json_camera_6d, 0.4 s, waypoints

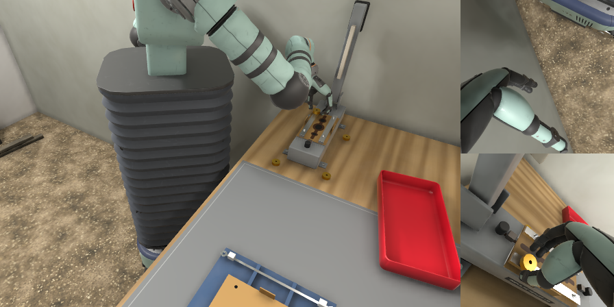R 290 -149 1014, -4 77 64, 78 42 -46, 31, tips 12 18 104, 20 61 105, 5 62 105. L -349 -144 1510, -75 38 55, -66 -49 -57, 81, tips 13 10 103, 18 -89 104, 3 -89 105. Base. Camera 1366, 3 -77 -64
{"right": {"position": [0.290, -0.149, 1.014], "rotation": [0.627, -0.479, 0.614, 0.778, 0.425, -0.463], "gripper": 0.031, "thumb": [0.012, 0.018, 0.104], "index": [0.020, 0.061, 0.105], "middle": [0.005, 0.062, 0.105]}, "left": {"position": [-0.349, -0.144, 1.510], "rotation": [-0.051, 0.787, -0.615, -0.664, -0.487, -0.567], "gripper": 0.081, "thumb": [0.013, 0.010, 0.103], "index": [0.018, -0.089, 0.104], "middle": [0.003, -0.089, 0.105]}, "base": [0.000, 0.000, 0.000]}

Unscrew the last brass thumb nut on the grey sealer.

{"right": {"position": [0.290, -0.146, 1.016], "rotation": [0.626, -0.482, 0.613, 0.779, 0.423, -0.464], "gripper": 0.030, "thumb": [0.012, 0.019, 0.104], "index": [0.020, 0.061, 0.105], "middle": [0.006, 0.061, 0.105]}, "left": {"position": [-0.349, -0.144, 1.510], "rotation": [-0.051, 0.787, -0.614, -0.665, -0.486, -0.567], "gripper": 0.081, "thumb": [0.013, 0.010, 0.103], "index": [0.018, -0.089, 0.104], "middle": [0.003, -0.089, 0.105]}, "base": [0.000, 0.000, 0.000]}
